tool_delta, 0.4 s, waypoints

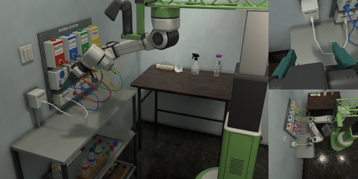R -332 519 1272, -62 74 25, 38 0 93, 94. Base. Camera 842, -1 40 91, 100 2 0

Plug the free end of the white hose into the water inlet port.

done
